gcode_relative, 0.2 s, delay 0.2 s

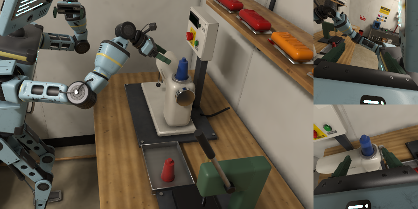R 705 -256 397, 83 -3 -55, -3 -100 1, 88. L 299 68 469, -4 -100 -7, -100 4 4, 110. Camera 383 -1362 953, 21 79 -58, 97 -22 6

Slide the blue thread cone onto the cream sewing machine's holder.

T1 G91 G1 X-11.7 Y-0.5 Z2.1 A0.1 B-0.8 C-0.2 S88.3
